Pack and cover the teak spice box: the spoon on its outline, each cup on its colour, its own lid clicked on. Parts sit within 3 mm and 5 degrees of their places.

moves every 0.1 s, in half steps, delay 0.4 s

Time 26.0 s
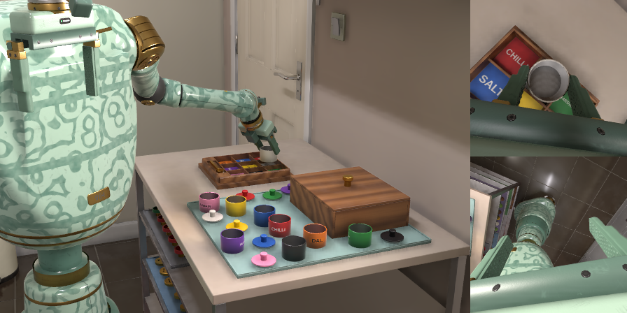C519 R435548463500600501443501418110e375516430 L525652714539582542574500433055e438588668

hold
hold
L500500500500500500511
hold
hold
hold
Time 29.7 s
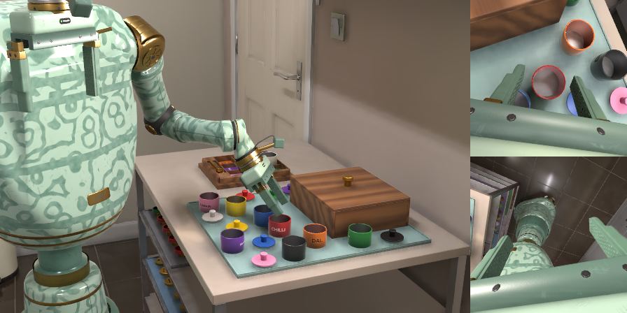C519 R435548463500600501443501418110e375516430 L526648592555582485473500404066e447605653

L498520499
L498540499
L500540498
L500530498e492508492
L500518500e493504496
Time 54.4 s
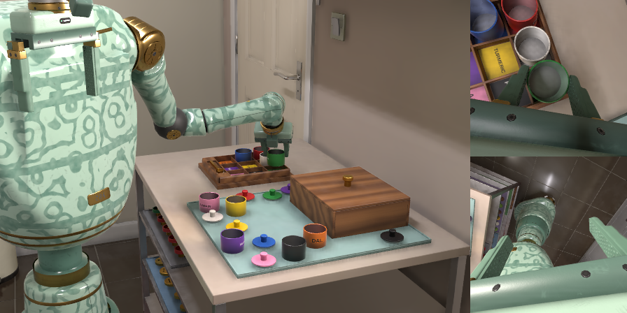C519 R435548463500600501443501418110e375516430 L530649699512582556598500479055e453607650

L500504498
hold
L500500500
L500500500500500500511
hold
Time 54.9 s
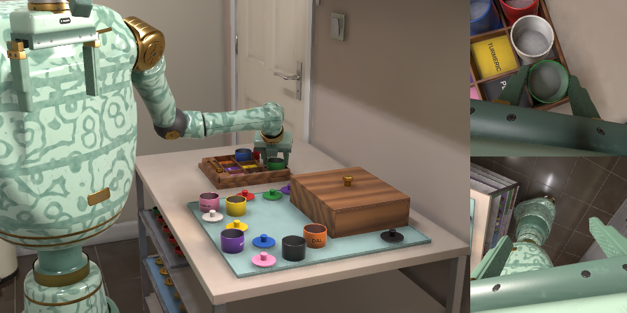C519 R435548463500600501443501418110e375516430 L529654699512582556598500479055e453607649

hold
hold
L500494500
L500470500
L501446496498502500500
L505438468496508501500
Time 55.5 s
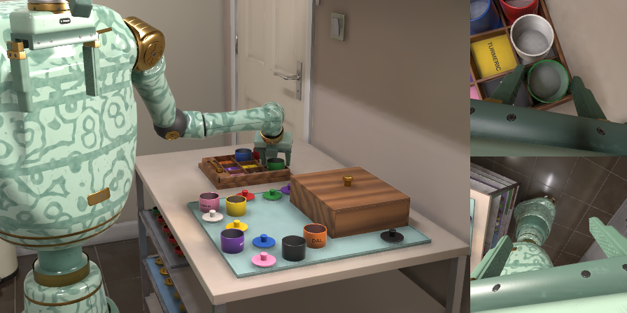C519 R435548463500600501443501418110e375516430 L529654699512582556598500479066e453607649

L509446436496512501500
L512462413496510501500
L513480400497508503500
L515492393497508503500
L515496391497508503500e520532438
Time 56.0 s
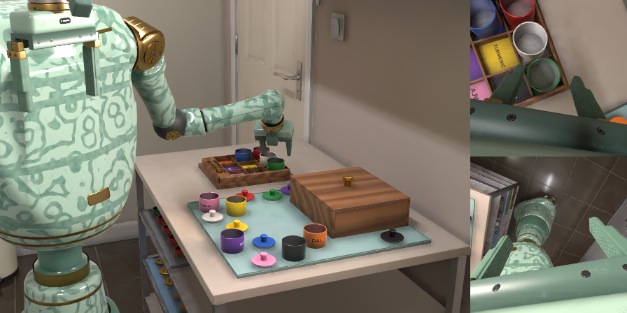C519 R435548463500600501443501418110e375516430 L531642692515583554597500474066e453609648

L515496391497508503500e520530431
L515496391496508501500
L515496391494510501500
L515496391495510503500
L515496391497508503500
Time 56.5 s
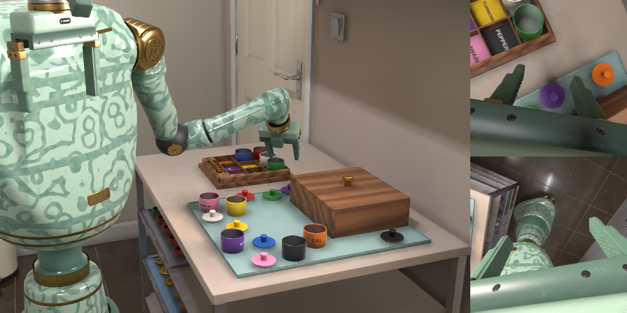C519 R435548463500600501443501418110e375516430 L534639664517585550594501467066e457616633

L515496391496508501500
L513494394496510501500
L513494394496510501500
L513496392496508501500
L513496394497508503500
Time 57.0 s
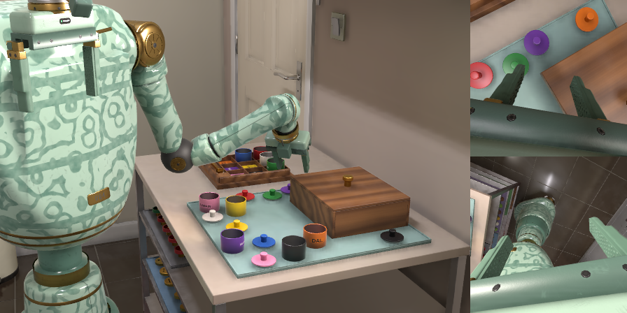C519 R435549463500600501443501418110e375516430 L538638635520587546591501459066e462621614

L515494393495510503500
L515496393494510501500
L513504394496508501500
L512514396496508501500
L511532409496510501500
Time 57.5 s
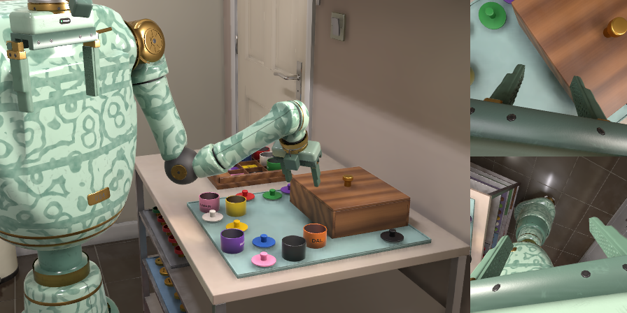C519 R435548463500600501443501418110e375516430 L542636603522589540587501450066e467620595

L507548428494512501500
L505548460494510501500
L503536485
L500520498498502500500
hold
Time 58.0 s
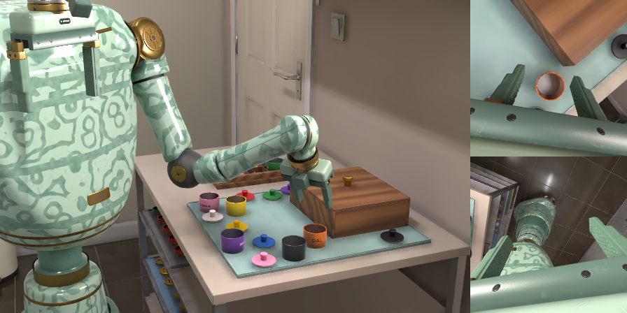C519 R435549463500600501443501418110e375516430 L545643580524590536583500444066e469618586

hold
hold
hold
hold
hold
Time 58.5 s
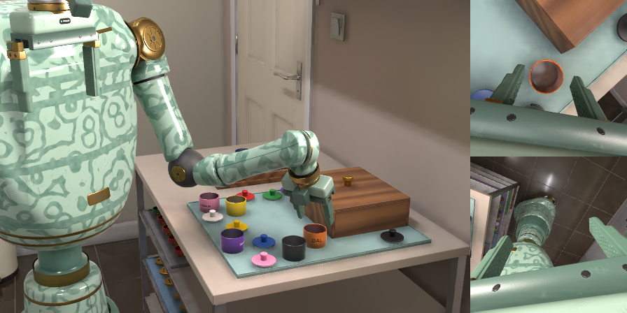C519 R435548463500600501443501418110e375516430 L545648578525591534581500442066e469619588

hold
L500520502500500500503
L500540500e503504528
L500542500
L500532500
L498518500
L498504500
L500498500
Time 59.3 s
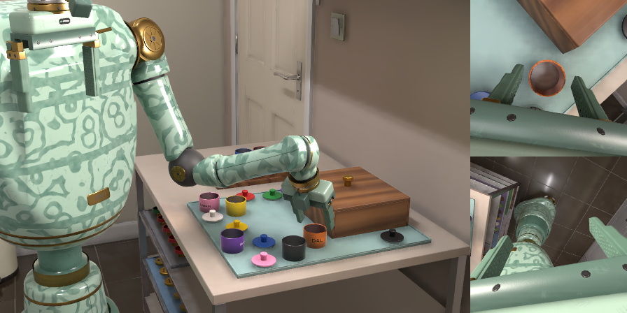C519 R435549463500600501443501418110e375516430 L546654578525591534581500442069e470619592

hold
L500500500500500500480
hold
hold
hold
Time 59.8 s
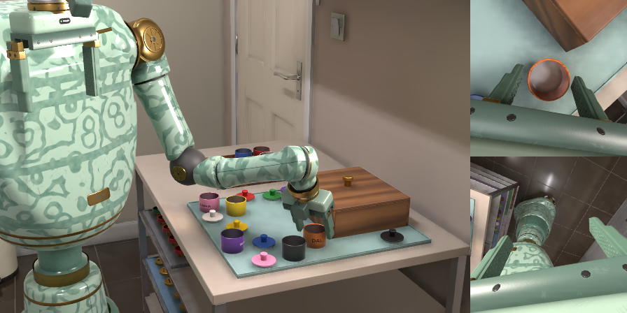C519 R435548463500600501443501418110e375516430 L545657578525591534581500442069e470619593

L500494500
L499470502
L495448512500502500500
L480454544
L466474578500502500500
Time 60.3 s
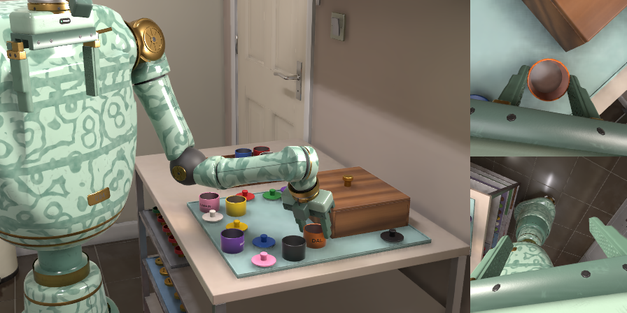C519 R435548463500600501443501418110e375516430 L546657578525591534581500442054e470619593

L458486599
L455492602
L454494600502502500500
L456494597
L456494599
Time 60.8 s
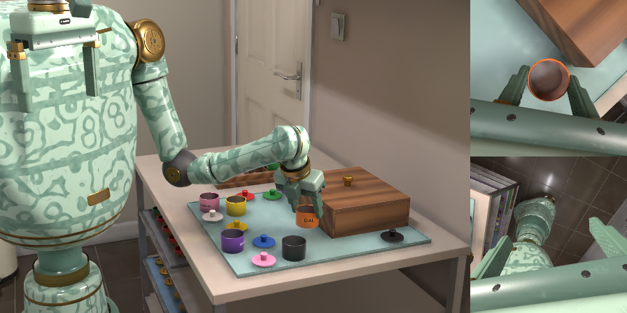C519 R435548463500600501443501418110e375516430 L539647592525591533580499440054e462622598

L456496599500502502500
L456494599
L456494597500502500500
L456494597
L456494599502502500500
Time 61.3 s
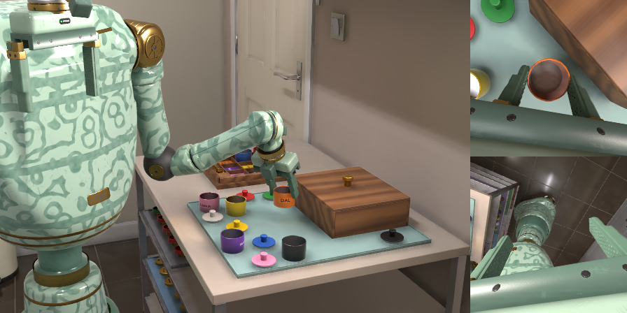C519 R435548463500600501443501418110e375516430 L527646619526591533579500439054e448623616

L456494599
L456494597
L456494597500502500500
L456494597
L456494597502502500500e446462534
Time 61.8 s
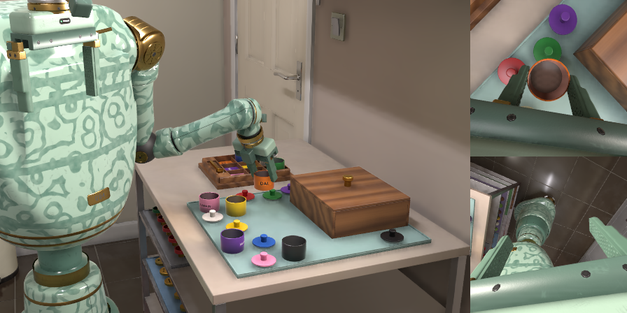C519 R435548463500600501443501418110e375516430 L516644646527591532578500437054e432616636

L456494597502502500500e452466524
L456494599e456464523
L454494598500502500500e462464522
L454494598e467468518
L456494597502502500500e476470518
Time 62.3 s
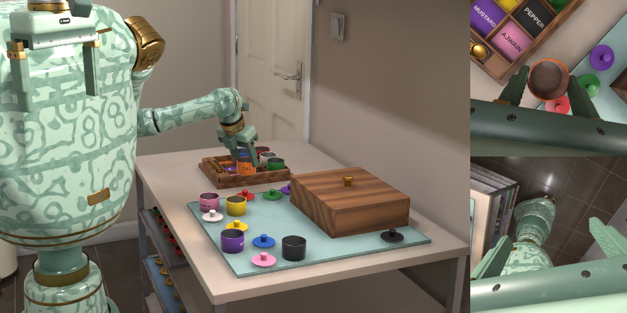C519 R435548463500600501443501418110e375516430 L503643675527591532576500435054e418606647

L458494597e482472519
L459494592e488474517
L462494581502502500500e493478514
L470494565e497484513
L483496539e500492508
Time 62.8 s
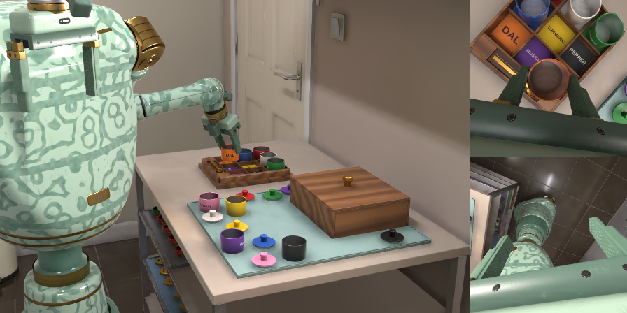C519 R435548463500600501443501418110e375516430 L491641701528591531575500434054e410597653

L492498516
L496498509
L496500507
hold
L498500500
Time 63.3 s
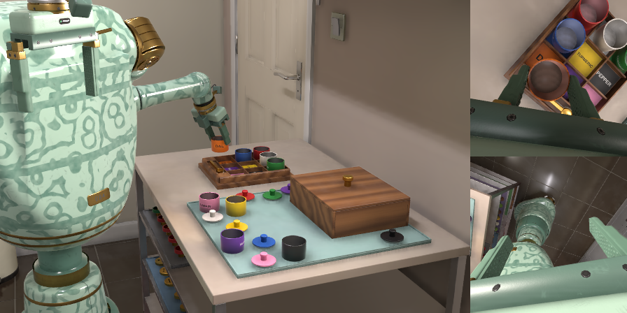C519 R435548463500600501443501418110e375516430 L485640713528591532574500433054e409593656

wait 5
L500500498
hold
hold
hold
L516506517
L530516530
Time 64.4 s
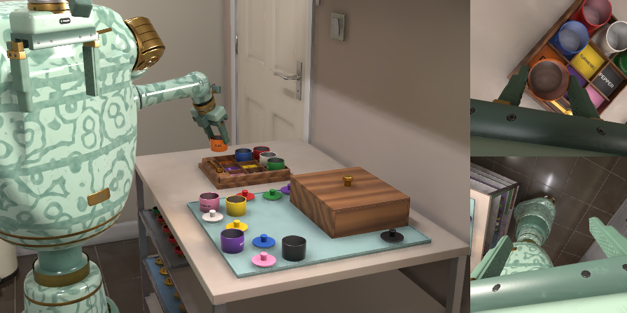C519 R435548463500600501443501418110e375516430 L485641714528591532575500433054e409593656

L524532523
L511544510500500498500
L502542501
L500536500500500500500e512518489
L500530500e512516489
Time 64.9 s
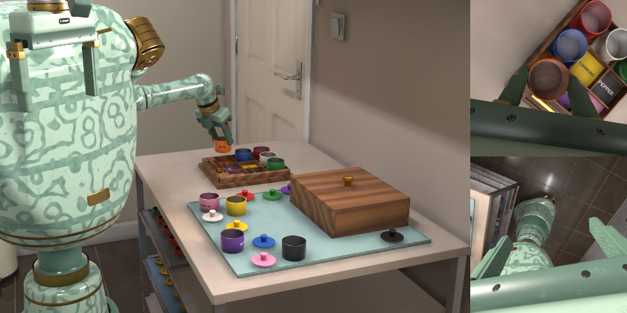C519 R435548463500600501443501418110e375516430 L489646718528591531574500433054e415593658

L500528498
hold
L498504500
hold
hold
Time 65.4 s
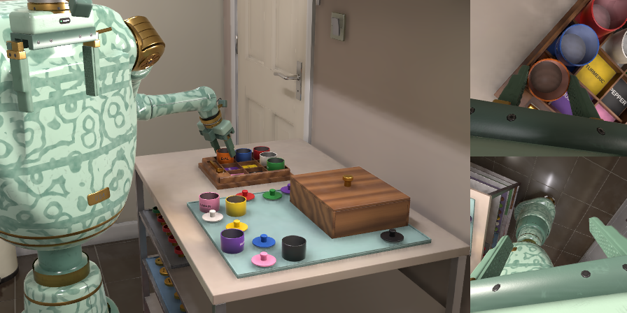C519 R435548463500600501443501418110e375516430 L489654718528591531574500433054e418597656

L500500500500500500512
hold
hold
L500500500
L500496500
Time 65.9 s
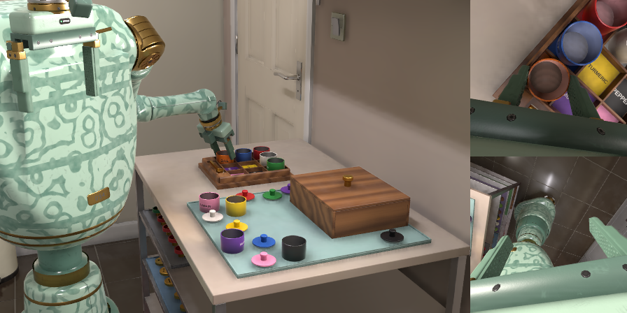C519 R435549463500600501443501418110e375516430 L489655718528591531574500433067e418598655

L500474500498498500500
L501452494497498503500
L502458458491494506500
L506478422487492507500e486500495
L509492401487492507500e487510487
L509500395489492507500e490512484
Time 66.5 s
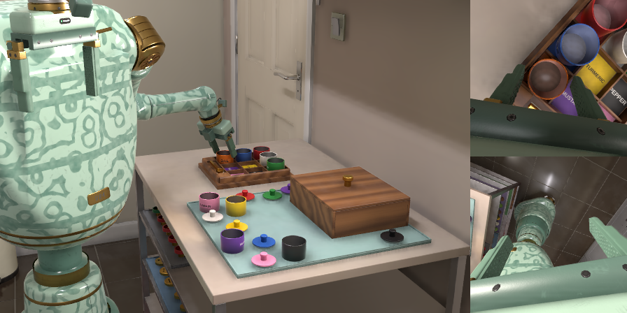C519 R435548463500600501443501418110e375516430 L489648717526592530575500434066e417595657

L509504393489492507500e494512485
L509504393487494507500e499512488
L511504392486494510500e506512492
L511504392488492509500e511510495
L510504390487492507500e514510497
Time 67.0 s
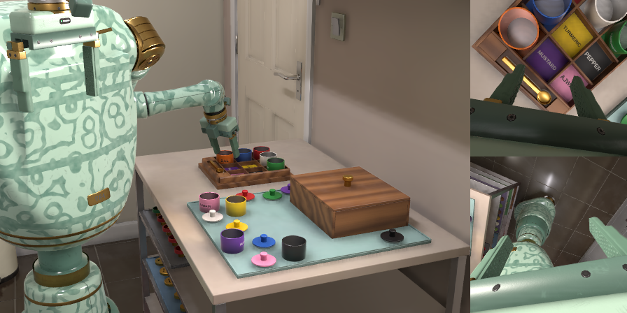C519 R435548463500600501443501418110e375516430 L491647693519595524580499440066e413597654

L508504391485492508500e518512498
L508504391486492510500e527512500
L511502392488492509500e533512502
L511502392487492507500e537514501
L511502392487492507500e542514502
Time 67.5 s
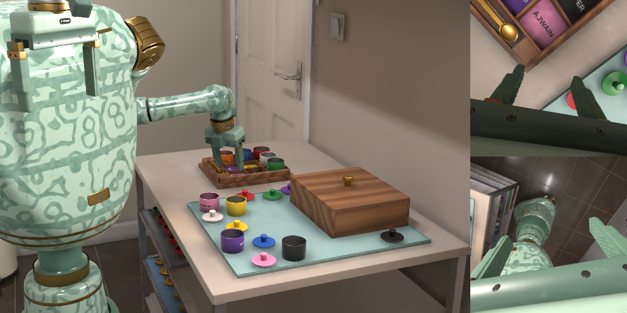C519 R435548463500600501443501418110e375516430 L494648661510599513585498447066e416600652

L510502397488492509500e546512503
L510502405487492507500e548512501
L507502426489494507500e537510499
L505500452493496504500
L504500472
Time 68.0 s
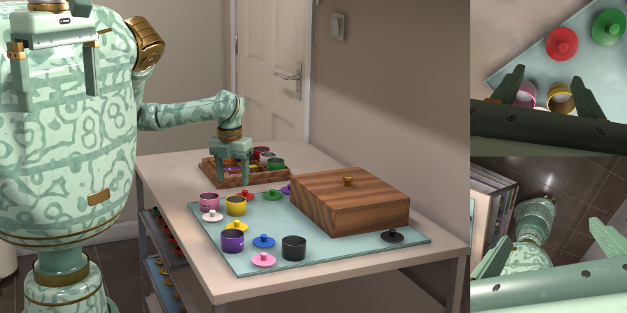C519 R435548463500600501443501418110e375516430 L496649636503600505588499453066e426604652

L501500485
L501500494498500500500
hold
hold
hold
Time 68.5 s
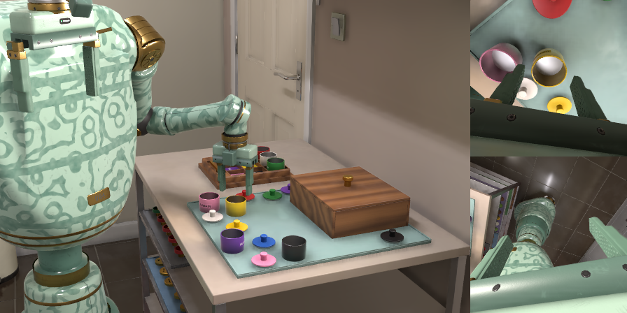C519 R435548463500600501443501418110e375516430 L498649624501600500590500456066e432605652

L500520498
L500540498
L500542498
L500532500
L500516500e495510487
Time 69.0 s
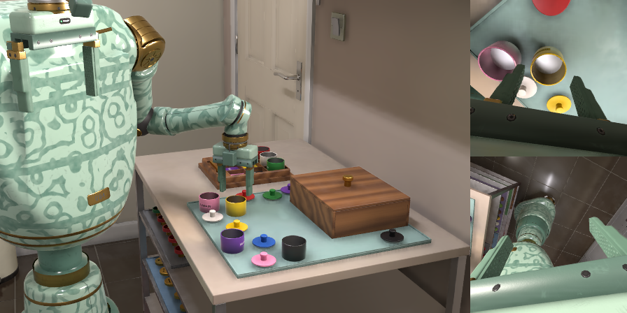C519 R435548463500600501443501418110e375516430 L498651623500600499590500456066e431606651

Le498506492
hold
hold
L499500502500500500483
hold
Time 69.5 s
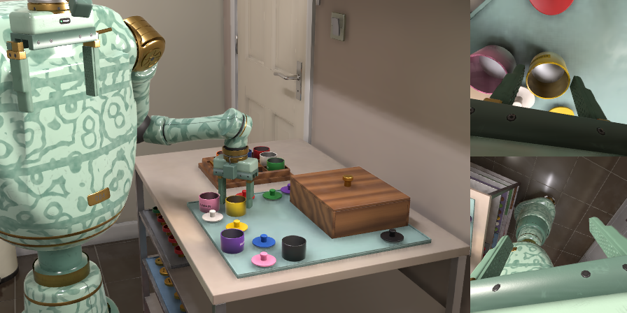C519 R435548463500600501443501418110e375516430 L498658623500600499590500456066e429609647

L500500500
hold
L500496500500500500494
L500472500
L500450508
L504450542e506474534
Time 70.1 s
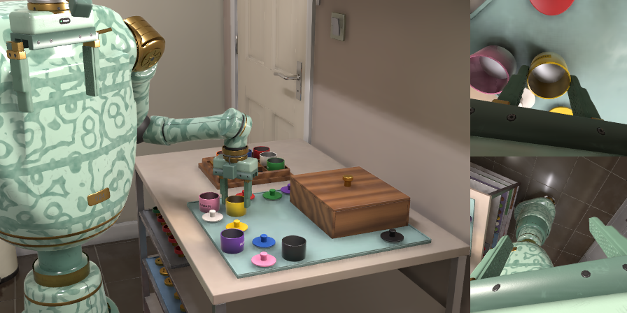C519 R435548463500600501443501418110e375516430 L498658623500600499590500456055e429609647

L507464579e494474528
L510476599e489476523
L509482603e491478521
L509484603502502500500e496482517
L510484600e501486514
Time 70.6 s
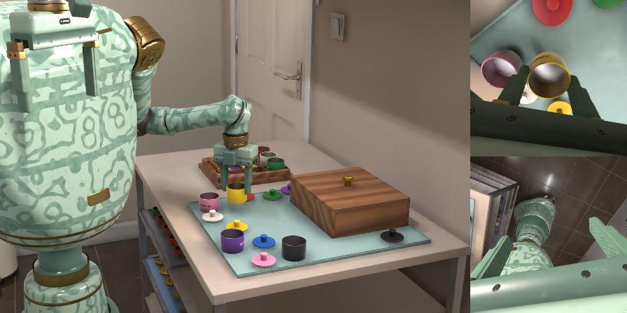C519 R435549463500600501443501418110e375516430 L499648632500600499590499456055e430604653

L510486600e508486515
L511486602e512486516
L511486602e518488514
L510486600502502500500e524488515
L510486600e528488514
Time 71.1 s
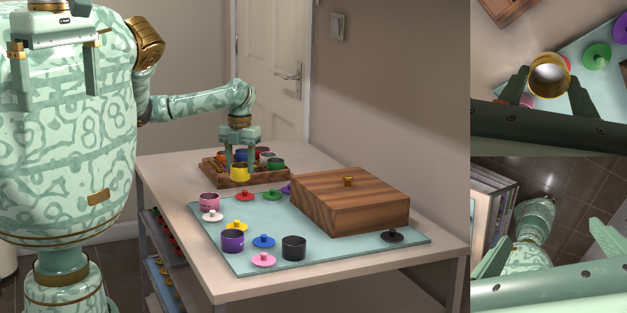C519 R435548463500600501443501418110e375516430 L502643662500600499590500456055e430599658

L510488600
L509494597
L509502588
L505512565
L503518536
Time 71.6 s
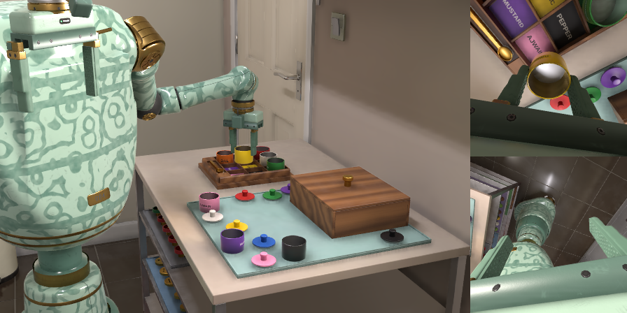C519 R435548463500600501443501418110e375516430 L504640687500600499589500455055e437595662

L501514514
hold
hold
hold
L512508522
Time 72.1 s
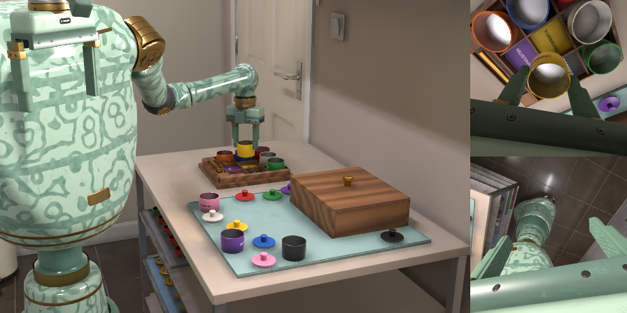C519 R435548463500600501443501418110e375516430 L506643702500600499589500455055e444594664

L523516542
L519526535
L508534517
L501536504
L498532500
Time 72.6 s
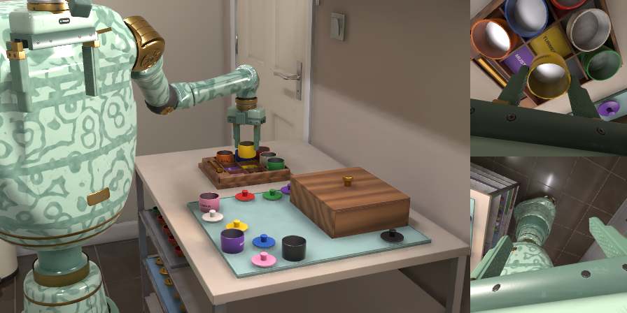C519 R435548463500600501443501418110e375516430 L508645707499600499589500455055e449592664

L500532500
L500526500
L500514500
hold
hold
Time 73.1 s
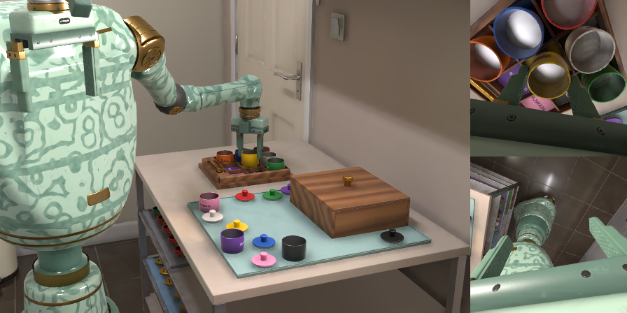C519 R435548463500600501443501418110e375516430 L509654708499600500589500455055e453593663

hold
L500500500500500500510
hold
hold
hold
L500494500
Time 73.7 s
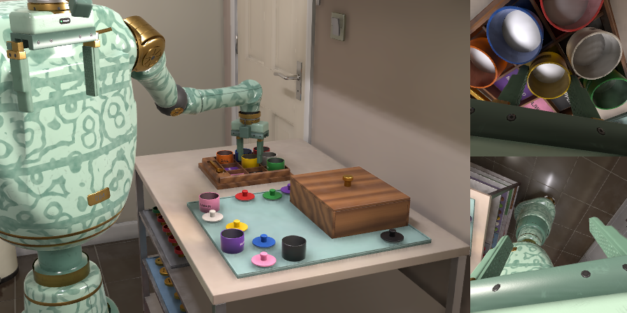C519 R435548463500600501443501418110e375516430 L509656708499600500589500455065e453594663

L500472498
L500450490e486500503
L505458453
L511478417
L514492398
L515498393
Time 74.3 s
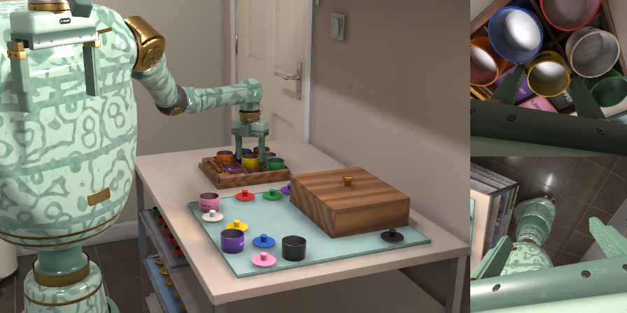C519 R435548463500600501443501418110e375516430 L509652707500600500589500455065e451594663

L515500391
L515500391e491518482
L515502391e498518482
L517502391e503514487
L515502391e510510489
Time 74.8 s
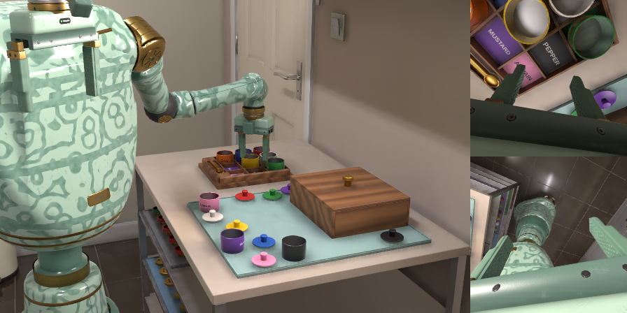C519 R435548463500600501443501418110e375516430 L512647684500600501589500455065e444599659

L515500393e516508490
L517500393e524506490
L517502391498498500500e531506490
L515502393e536508489
L515500393e542508486
